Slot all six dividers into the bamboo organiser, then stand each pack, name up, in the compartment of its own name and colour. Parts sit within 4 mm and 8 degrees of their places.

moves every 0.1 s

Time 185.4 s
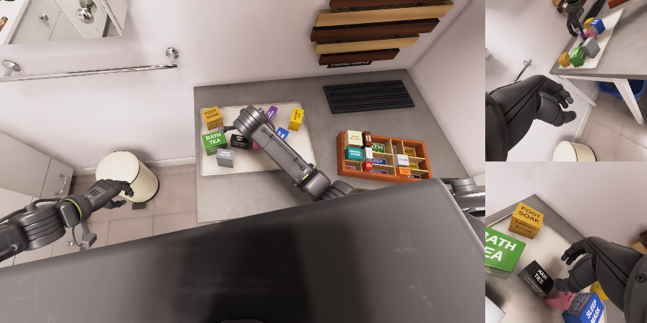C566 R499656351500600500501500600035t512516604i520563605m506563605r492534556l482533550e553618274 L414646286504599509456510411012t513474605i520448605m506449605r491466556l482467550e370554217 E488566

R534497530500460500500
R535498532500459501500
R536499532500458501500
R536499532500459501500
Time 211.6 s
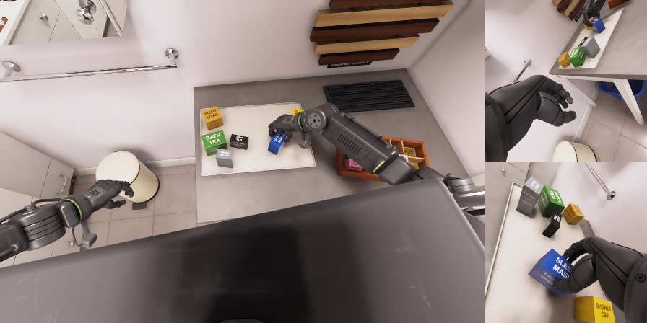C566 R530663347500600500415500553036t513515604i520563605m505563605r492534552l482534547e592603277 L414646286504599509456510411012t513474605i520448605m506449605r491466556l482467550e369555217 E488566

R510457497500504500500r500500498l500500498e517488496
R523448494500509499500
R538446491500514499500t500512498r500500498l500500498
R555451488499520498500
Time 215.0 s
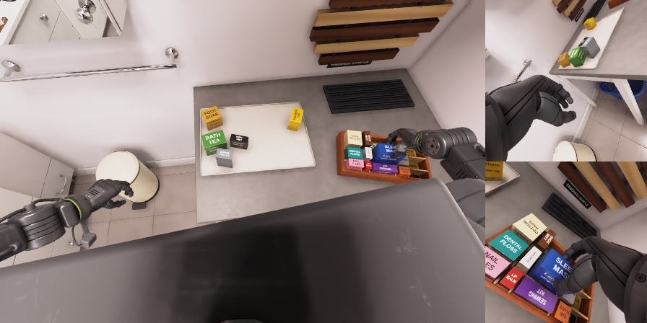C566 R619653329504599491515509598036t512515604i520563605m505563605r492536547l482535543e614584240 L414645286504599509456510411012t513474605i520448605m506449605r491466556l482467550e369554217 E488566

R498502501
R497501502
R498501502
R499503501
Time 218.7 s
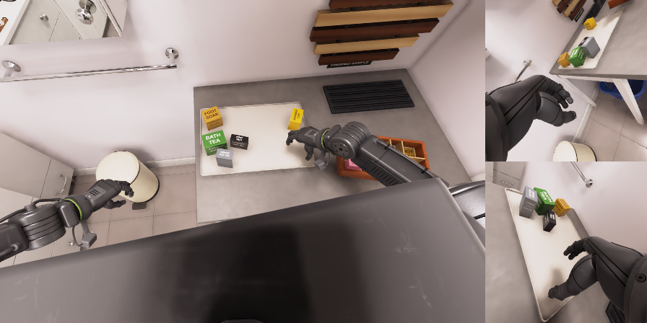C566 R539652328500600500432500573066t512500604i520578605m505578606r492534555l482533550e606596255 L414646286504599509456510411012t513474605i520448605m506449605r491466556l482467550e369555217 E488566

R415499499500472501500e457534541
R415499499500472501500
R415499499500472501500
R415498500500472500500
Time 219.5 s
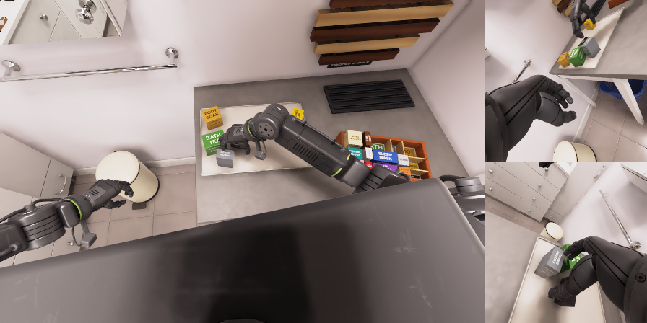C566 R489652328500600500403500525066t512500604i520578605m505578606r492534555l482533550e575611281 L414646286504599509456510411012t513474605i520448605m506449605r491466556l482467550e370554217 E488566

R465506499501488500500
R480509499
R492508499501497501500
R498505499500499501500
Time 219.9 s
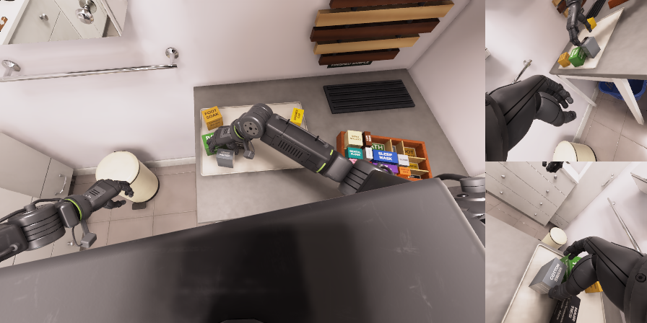C566 R482654328500600500401500517066t512500604i520578605m505578606r492534555l482533550e567611285 L414646286504599509456510411012t513474605i520448605m506449605r491466556l482467550e370554217 E488566

hold
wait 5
R502499499
hold
hold
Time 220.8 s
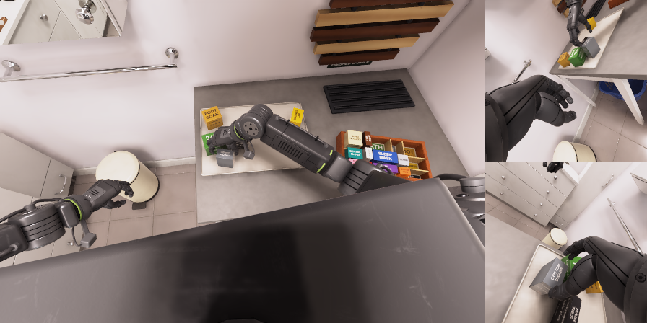C566 R482655328500600500401500517066t512500604i520578605m505578606r492534555l482533550e567611285 L414646286504599509456510411012t513474605i520448605m506449605r491466556l482467550e370554217 E488566

hold
R502501499
R503504500
R503509500
R502513499
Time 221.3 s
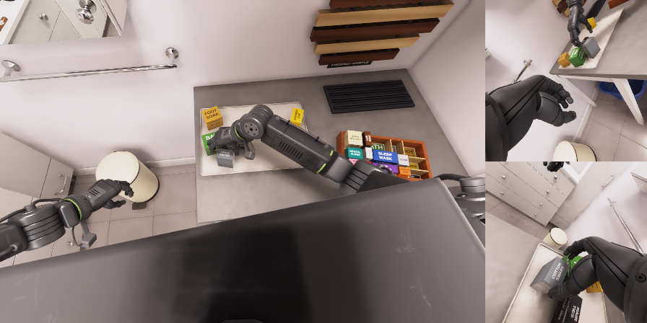C566 R482656328500600500401500517066t512500604i520578605m505578606r492534555l482533550e567611284 L414646286504599509456510411012t513474605i520448605m506449605r491466556l482467550e370554217 E488566

R501513499
R501510499
R501506499
hold
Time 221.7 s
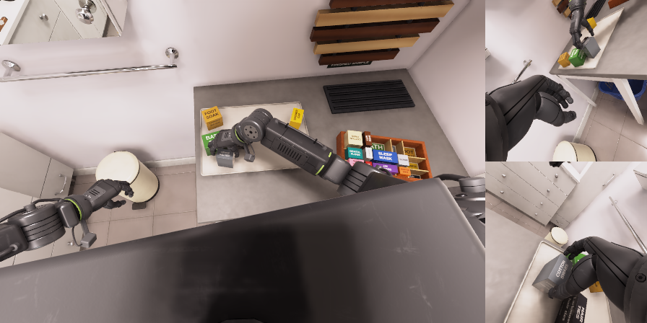C566 R482659328500600500401500517066t512500604i520578605m505578606r492534555l482533550e566612284 L414646286504599509456510411012t513474605i520448605m506449605r491466556l482467550e370554217 E488566

hold
hold
hold
Rt500505500i500495500m500495500
R501500499
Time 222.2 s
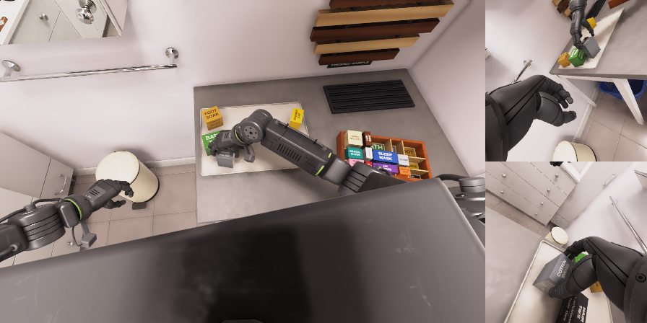C566 R482660328500600500401500517061t513502604i520576605m505576606r492534555l482533550e566612283 L414646286504599509456510411012t513474605i520448605m506449605r491466556l482467550e370554217 E488566

Rt500505500
Rt500505500i500495500m500495500
Rt500505500i500495500m500495500
Rt500501500i500500499m500500499
Rt500505500i500499500m500499499l500500499
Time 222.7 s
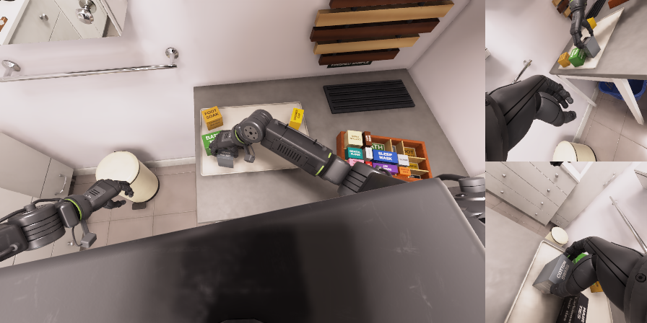C566 R482660328500600500401500517054t513505604i520572605m505572606r492534555l482533550e566612283 L414646286504599509456510411012t513474605i520448605m506449605r491466556l482467550e370554217 E488566

Rt500511500i500497500m500497499r500500498l501500498
R501500500t501513499i499494500m500494499
R501499500r500500497l501500498
R501492500t501512499i499492500m500492499l500500498
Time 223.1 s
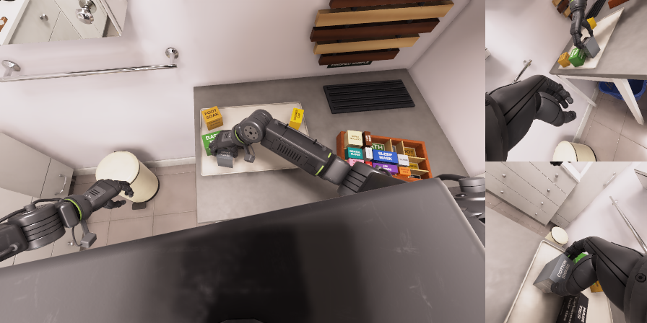C566 R482660328500600500401500517052t513508604i520572605m505572605r492534553l483533548e566612284 L414646286504599509456510411012t513474605i520448605m506449605r491466556l482467550e370554217 E488566

R502482499r500500498l500500498
R506467500500501500500r500500498l500500498
R513454500501503500500i500493500r500500498
R530445501501508501500r500500498l500501498
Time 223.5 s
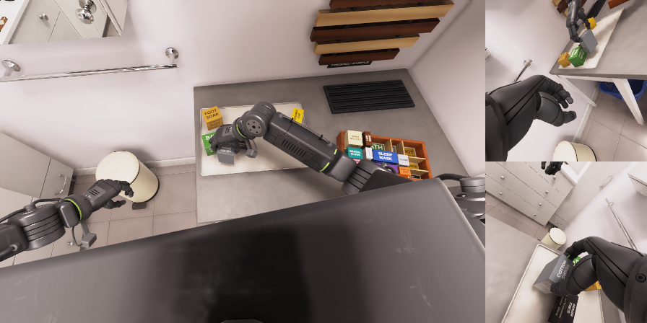C566 R484652328500600500402500518052t513507604i520571605m505572605r492534551l482533546e568611285 L414646286504599509456510411012t513474605i520448605m506449605r491466556l482467550e370554217 E488566

R548443502502513503500e542488490
R566452503502518504500r499500498l500501498
R579465503503522505500
R587479503504525506500
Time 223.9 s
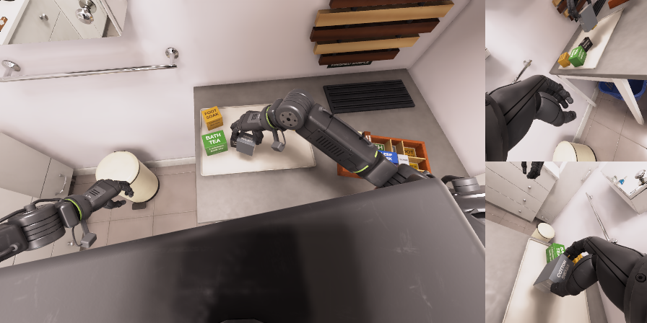C566 R504635330496600503407495537052t513507604i520571605m505572605r491534548l482534544e584607279 L414646286504599509456510411012t513474605i520448605m506449605r491466556l482467550e369554217 E488566

R591490503505526506500r500501499l500501499
R591496504506526506500e564461445
R591499504506526505500e556457445
R590499504506526503500e546456446
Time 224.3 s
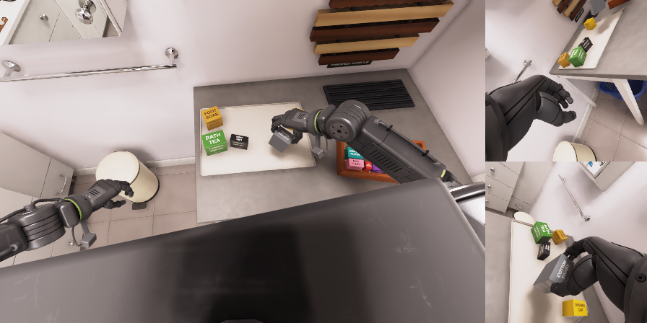C566 R531634331491599511422486561052t513507604i520571605m505572605r492534548l482535543e605595263 L414646286504599509456510411012t513474605i520448605m506449605r491466556l482467550e369554217 E488566

R591500504505526502500e536458448
R590499505505526500500m500494500r500501499e525465450
R591500505504526499500e515474452
R591500505503526498500
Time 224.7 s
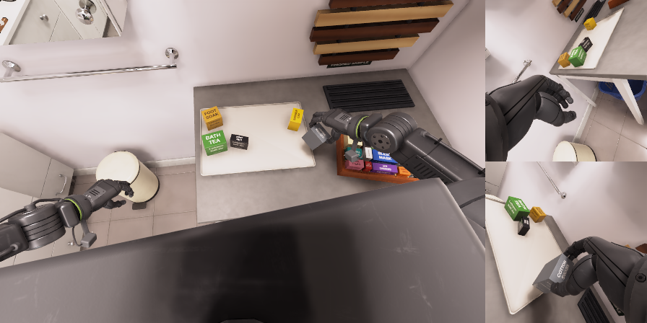C566 R559634334493598518442482579052t513507604i520571605m505572605r492535547l482535543e615584247 L414646286504599509456510411012t513474605i520448605m506449605r491466556l482467550e369555217 E488566

R592500505501527497500
R592500505499527496500
R592500505498527496500
R592501505496527496500
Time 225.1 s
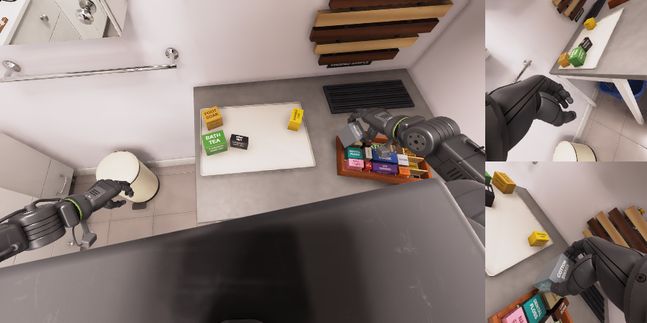C566 R587634336501598518466484592052t513507604i520571605m505572606r492535547l482535543e615580238 L414646286504599510456510411012t513474605i520448605m506449605r491466556l482467550e369555217 E488566

R592501505496527496500
R592500505495528496500
R591500505495527496500
R586504504495526497500
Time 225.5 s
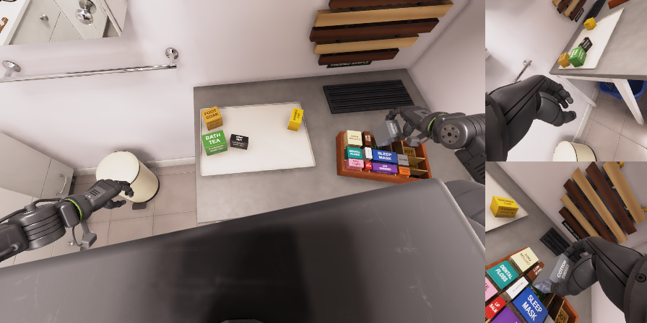C566 R615634338508599511493489599052t513507604i520571605m505572606r492535547l482535543e616579236 L414646286504599509456510411012t513474605i520448605m506449605r491466556l482467550e369555217 E488566

R579510504496523497500
R562522503497519498500
R546531501498514498500
R527533500
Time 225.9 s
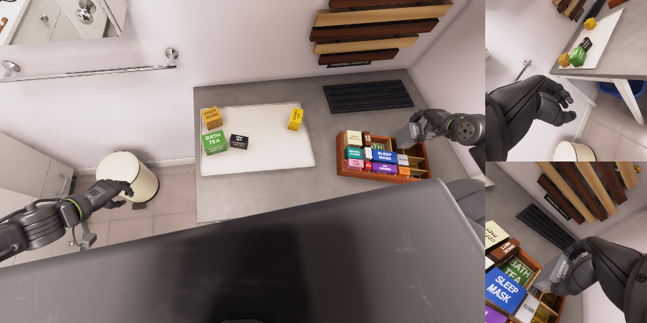C566 R634641339511599506512493599052t513507604i520571605m505572606r492535547l482535543e616580241 L414646286504599509456510411012t513474605i520448605m506449605r491466556l482467550e369555217 E488566

R514528499
hold
R502508498
hold
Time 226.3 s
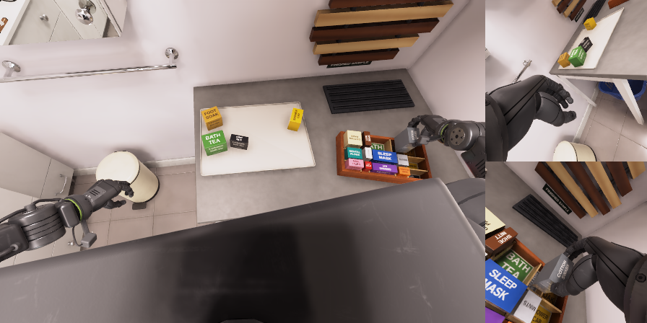C566 R636646339512599505514493599052t513507604i520571605m505572606r492535547l482535543e615583244 L414646286504599509456510411012t513474605i520448605m506449605r491466556l482467550e369555217 E488566

R500501499
R500500499
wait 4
R499499499
hold
hold
hold
R499500499500500499500
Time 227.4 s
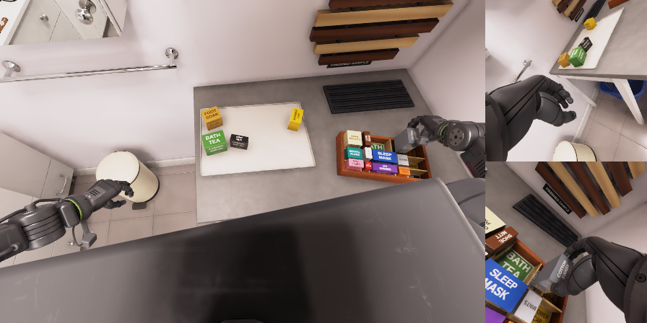C566 R636647339512599505514493599052t513507604i520571605m505572606r492535547l482535543e615583244 L414646286504599509456510411012t513474605i520448605m506449605r491466556l482467550e369555217 E488566

R498502500499500498500
R498504500t499513499r500501500
R498505500
R499505499
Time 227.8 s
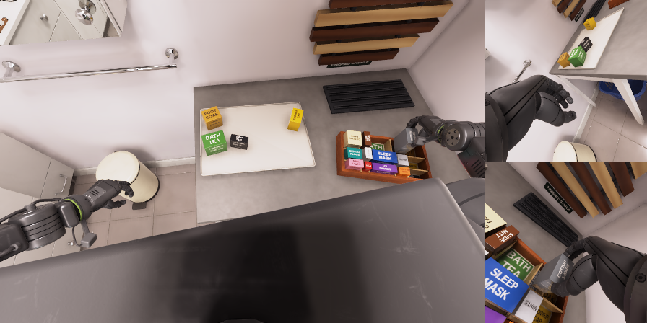C566 R636647339514599505514494599052t512507604i520571605m505572606r492536547l482535543e614584244 L414646286504599509456510411012t513474605i520448605m506449605r491466556l482467550e369555217 E488566

R500504499
R500503498
R499502498t502512500m500493499
R497501497
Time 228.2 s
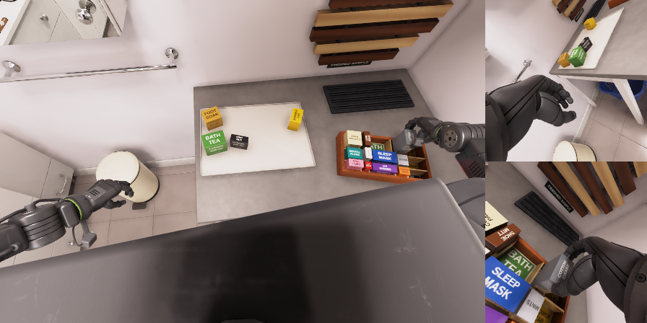C566 R635649339514599504514494599052t512507604i520571605m505572606r492536547l482535543e614584244 L414646286504599509456510411012t513474605i520448605m506449605r491466556l482467550e369555217 E488566

R496500497
R497501497
R498503498
R501507500499500503500
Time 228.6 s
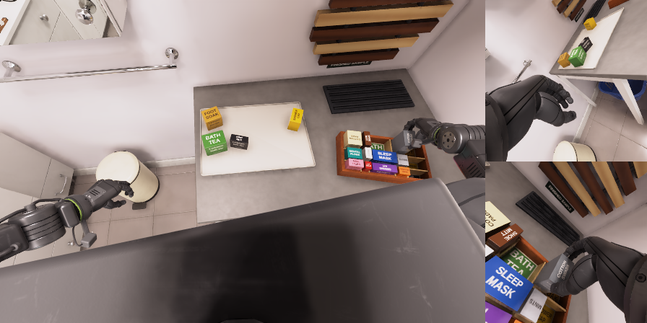C566 R635649338514599504514494599052t513507605i520571605m505571605r492536547l482535543e614585243 L414646286504599509456510411012t513474605i520448605m506449605r491466556l482467550e369555217 E488566

R504511501498500505500
R508516502496500508500
R509518503496501509500
R509516503497501508500e503496520
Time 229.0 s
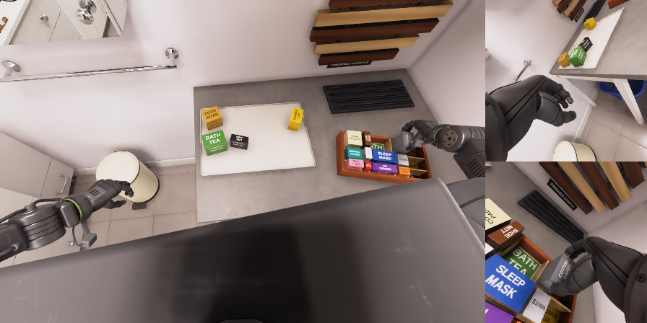C566 R636654339507600501514498599052t513507605i520571605m505571605r492536547l482535543e614584248 L414646286504599509456510411012t513474605i520448605m506449605r491466556l482467550e369555217 E488566

R506514502498501506500e501499517
R504511501
R502508499499500502500
hold
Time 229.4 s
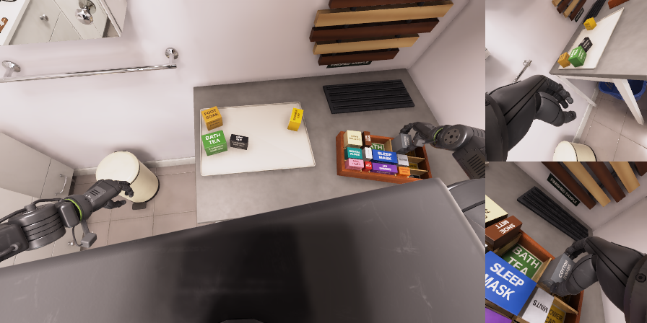C566 R637658340502600499515500599052t513507605i520571605m505571605r492536547l482535543e614584252 L414646286504599509456510411012t513474605i520448605m506449605r491466556l482467550e369555217 E488566

hold
hold
hold
hold
R499493499
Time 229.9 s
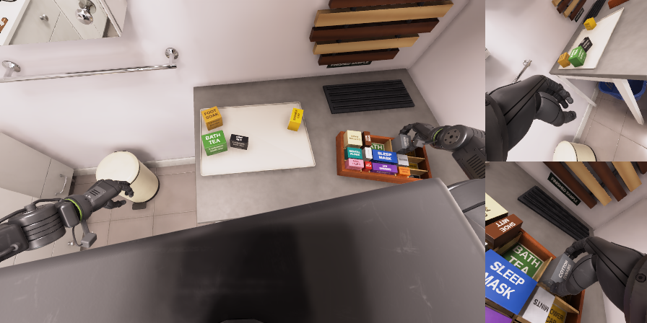C566 R638658339501600499515501599052t513507605i520571605m505571605r492536547l482535543e614584252 L414646286504599509456510411012t513474605i520448605m506449605r491466556l482467550e369555217 E488566

R499487500
R500482500
R500480499
R500479499
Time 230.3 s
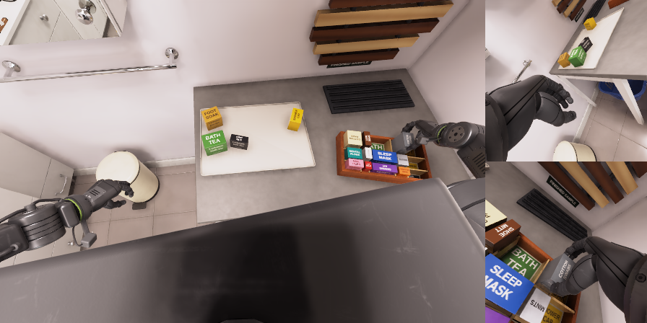C566 R638654339501600499515501599052t513507605i520571605m505571605r492536547l482535543e616582251 L414646286504599509456510411012t513474605i520448605m506449605r491466556l482467550e369555217 E488566

R499478499
R500479499
R500481499
R500486500
